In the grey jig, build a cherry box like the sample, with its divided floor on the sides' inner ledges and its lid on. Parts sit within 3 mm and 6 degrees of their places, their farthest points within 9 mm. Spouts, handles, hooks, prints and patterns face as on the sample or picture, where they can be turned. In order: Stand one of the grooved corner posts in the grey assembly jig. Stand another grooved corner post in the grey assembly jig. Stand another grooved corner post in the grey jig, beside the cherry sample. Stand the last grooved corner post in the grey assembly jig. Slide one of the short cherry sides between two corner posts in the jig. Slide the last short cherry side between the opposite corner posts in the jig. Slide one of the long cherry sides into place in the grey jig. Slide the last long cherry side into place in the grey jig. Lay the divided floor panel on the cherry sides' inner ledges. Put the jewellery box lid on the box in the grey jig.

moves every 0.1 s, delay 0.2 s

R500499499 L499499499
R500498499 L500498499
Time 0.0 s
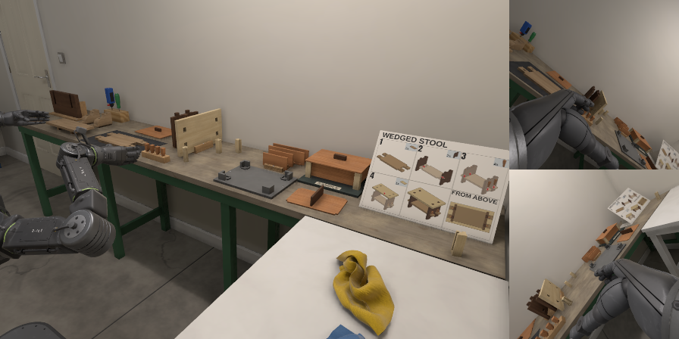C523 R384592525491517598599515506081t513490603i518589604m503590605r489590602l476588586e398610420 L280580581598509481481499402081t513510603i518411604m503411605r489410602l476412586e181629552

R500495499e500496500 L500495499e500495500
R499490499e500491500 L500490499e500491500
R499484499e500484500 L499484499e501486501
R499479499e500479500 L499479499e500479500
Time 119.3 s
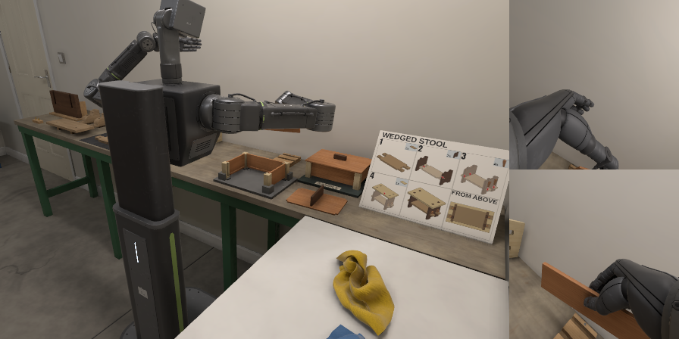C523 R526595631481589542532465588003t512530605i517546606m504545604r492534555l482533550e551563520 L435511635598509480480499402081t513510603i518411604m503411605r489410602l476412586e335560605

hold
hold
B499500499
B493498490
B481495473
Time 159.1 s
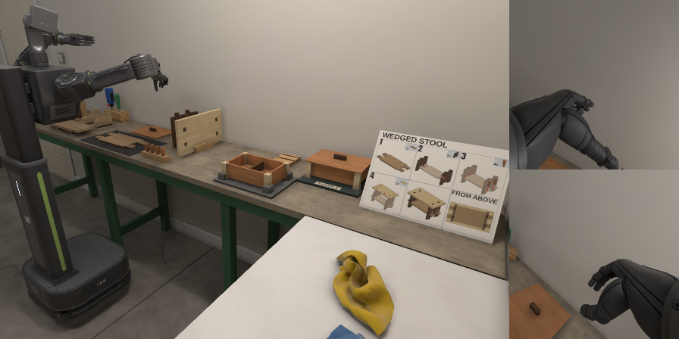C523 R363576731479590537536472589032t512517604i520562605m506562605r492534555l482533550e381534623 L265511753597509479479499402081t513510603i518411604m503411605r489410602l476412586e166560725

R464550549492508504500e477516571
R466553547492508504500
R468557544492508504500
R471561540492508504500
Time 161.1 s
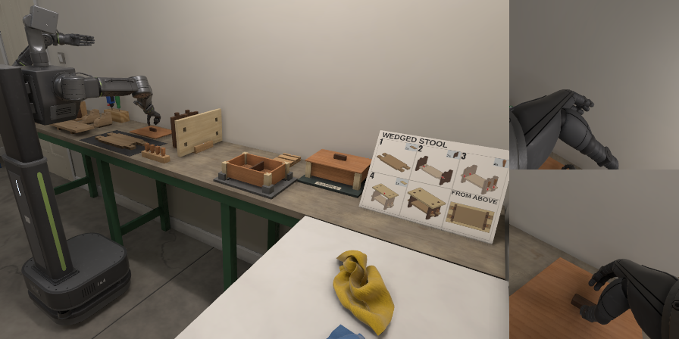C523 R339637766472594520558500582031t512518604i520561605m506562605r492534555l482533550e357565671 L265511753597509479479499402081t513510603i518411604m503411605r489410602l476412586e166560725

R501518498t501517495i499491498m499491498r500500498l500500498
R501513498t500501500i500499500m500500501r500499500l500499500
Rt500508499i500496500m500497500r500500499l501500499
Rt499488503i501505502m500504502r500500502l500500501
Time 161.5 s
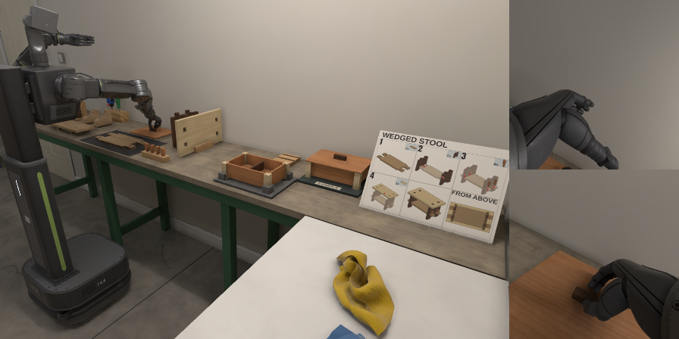C523 R339643766472594520558500581012t513530602i519555604m505555604r492534554l482533549e355569672 L265511753597509479479499402081t513510603i518411604m503411605r489410602l476412586e166560725

Rt499491502
Rr500500501l500500501
Rt500497500i500501500
hold
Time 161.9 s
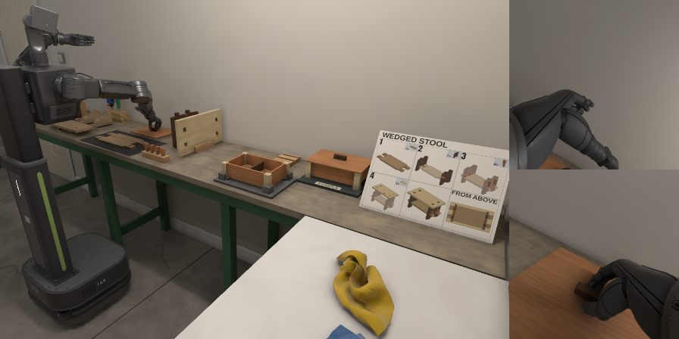C523 R339644766472594520558500581027t512519605i520559606m505559605r492534555l482533550e355570672 L265511753597509479479499402081t513510603i518411604m503411605r489410602l476412586e166560725

Rt501509500i498495500m498494500
Ri498491500m498491500
Ri498491500
Rm500494499
Ri499492498m500493498
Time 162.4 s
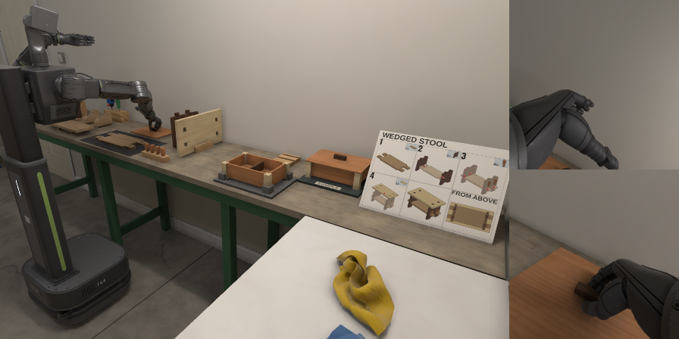C523 R339644766472594520558500581015t513526605i518554606m503554606r492534555l482533550e355570672 L265511753597509479479499402081t513510603i518411604m503411605r489410602l476412586e166560725

Rt500503500i499491498m501493498
Rt500504499i499490497m501493498
Rt501507498i499491497m501494498
Rt501511497i500493497m500497498
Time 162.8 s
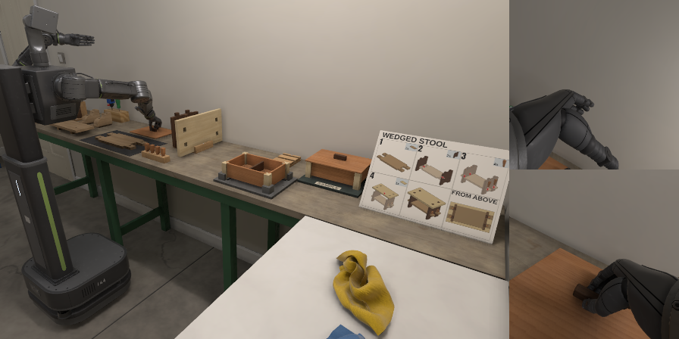C523 R339644766472594520558500581011t513525605i517548606m503549605r492534555l482533550e355570672 L265511753597509479479499402081t513510603i518411604m503411605r489410602l476412586e166560725

Rt501515495i501496497m499499498
Rt502518494i501499499m499502499
R500499499
hold
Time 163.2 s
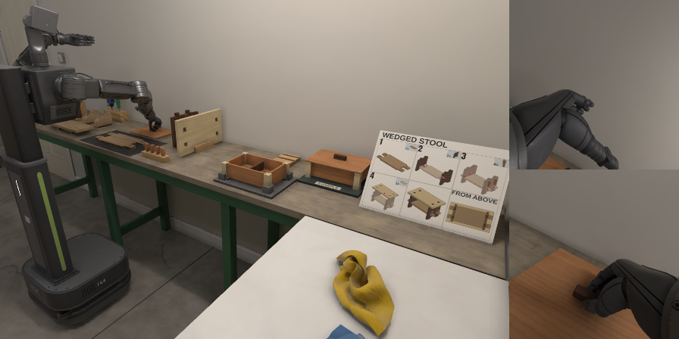C523 R339644766472594520558500581010t513527605i518549605m503550605r492534555l482533550e355570672 L265511753597509479479499402081t513510603i518411604m503411605r489410602l476412586e166560725

hold
hold
R499493498
R499486498
R499476498500500499500e504481500
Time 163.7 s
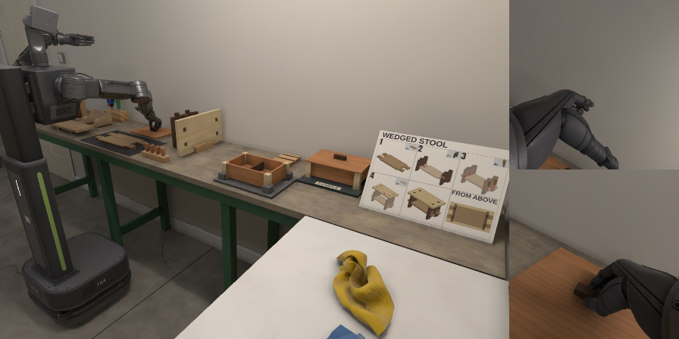C523 R339644766472594520558500581010t513529604i518552606m503552605r492534555l482533550e355570672 L265511753597509479479499402081t513510603i518411604m503411605r489410602l476412586e166560725

R500466496501499498500
R503455493502498498500
R505446489503497498500
R510437483505495497500
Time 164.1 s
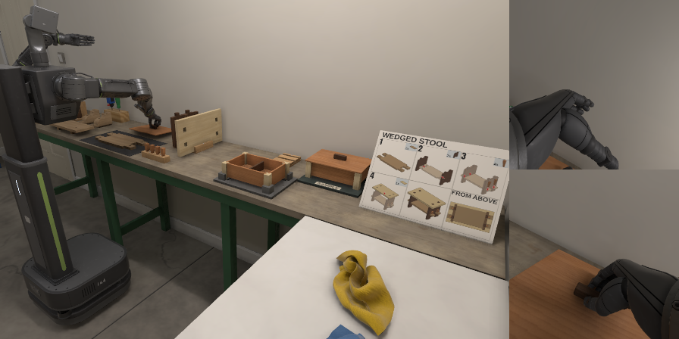C523 R339637766473594520558499582010t513530604i518552606m503553605r492534555l482533550e357564671 L265511753597509479479499402081t513510603i518411604m503411605r489410602l476412586e166560725

R513432478506494497500e529458471
R518430472507493496500e531455463
R521430467507493496500e530456458
R523432462508493496500e530462452
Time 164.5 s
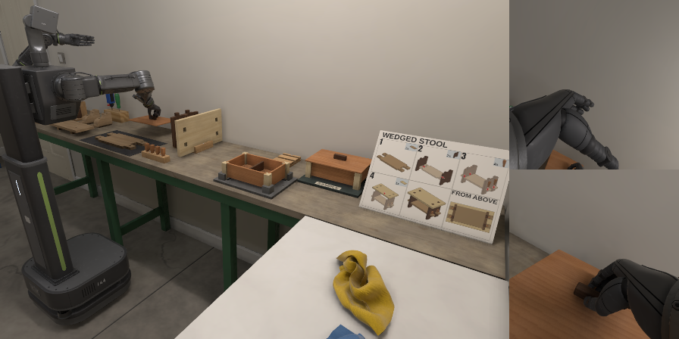C523 R342619762475594524554493584010t513530604i518552606m503553605r492534555l482533550e366552662 L265511753597509479479499402081t513510603i518411604m503411605r489410602l476412586e166560725

R526435459508493496500e528465446
R528438455508492496500e526470442
R530440453508492496500e523473438
R532443450508492496500e520477434
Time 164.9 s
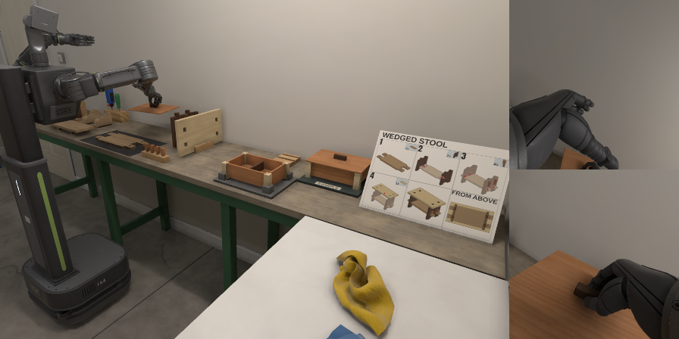C523 R349599751478593530547483587010t513530604i518552606m503553605r492534555l482533550e375540647 L265511753597509479479499402081t513510603i518411604m503411605r489410602l476412586e166560725

R533447449508493497500e516482432
R534451448507493497500e512486431
R533456448507494498500e508492433
R531463451506495498500
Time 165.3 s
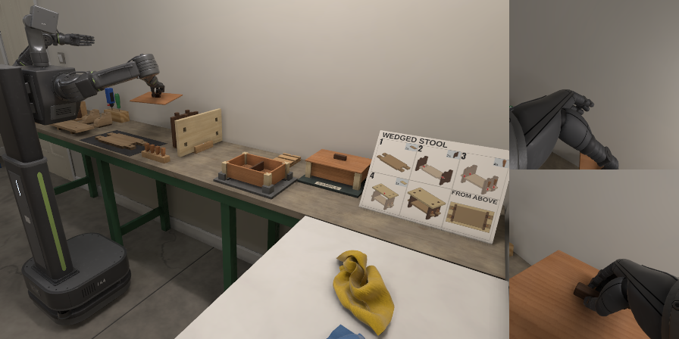C523 R359582737479591536540474588010t513530604i518552606m503553605r492534555l482533550e380534626 L265511753597509479479499402081t513510603i518411604m503411605r489410602l476412586e166560725

R528471456505496498500
R523482464504496499500
R518491472
R512497482
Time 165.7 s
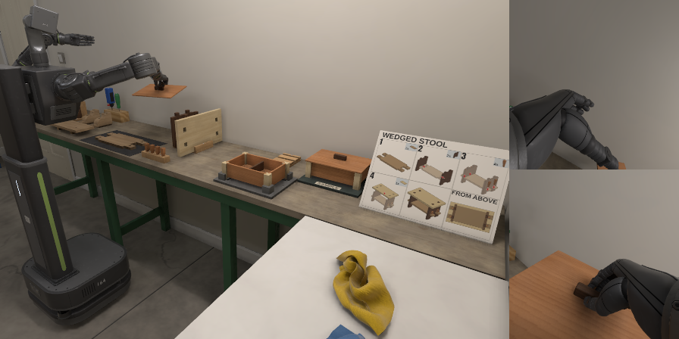C523 R368571722479589541534468588010t513530604i518553606m503553605r492534555l482533550e382534608 L265510753597509479479499402081t513510603i518411604m503411605r489410602l476412586e166560725

hold
hold
hold
hold
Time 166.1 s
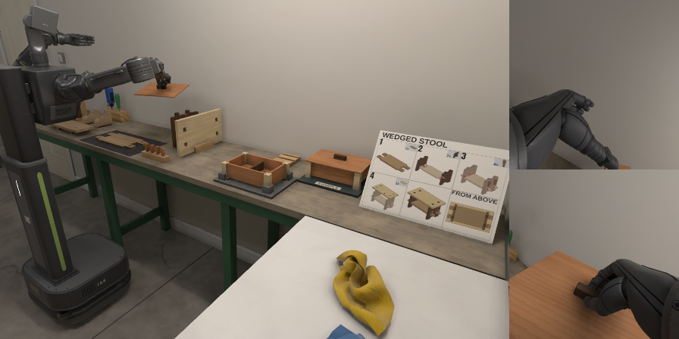C523 R372570717479588542532466588010t513530604i518553606m503553605r492534555l482533550e382537603 L265511753597509479479499402081t513510603i518411604m503411605r489410602l476412586e166560725

hold
hold
B500495498
B500486494
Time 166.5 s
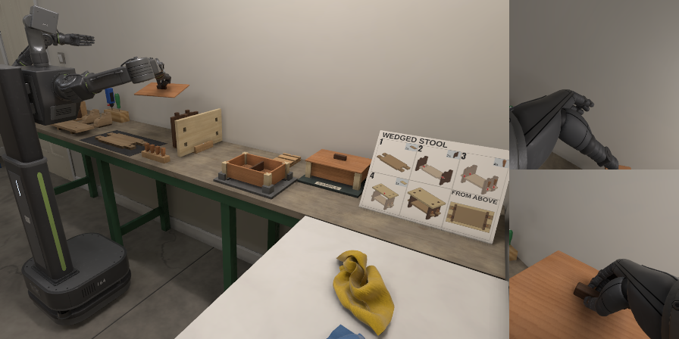C523 R372570717479588541532466588010t513531604i518553606m503553605r492534555l482533550e382537603 L265511753597509479479499402081t513510603i518411604m503411605r489410602l476412586e166560725

B501475489
R504499495501500500500 B501464485
B501455481
B500447478
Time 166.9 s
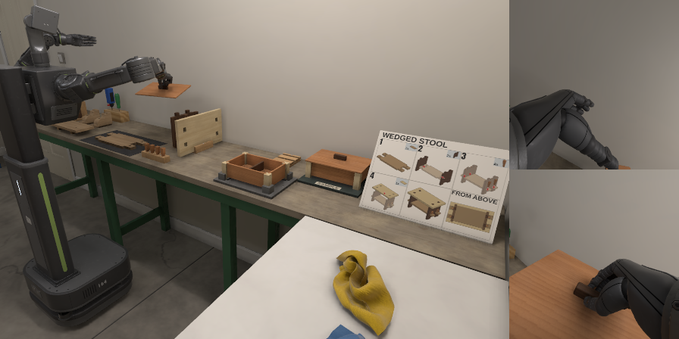C523 R379570711480589542534466588010t513530604i518553606m503553605r492534555l482533550e389537594 L273511750597508477477499403081t513510603i518411604m503411605r489410602l476412586e176560722

B500441475
B500435472
B501432470
B501430470
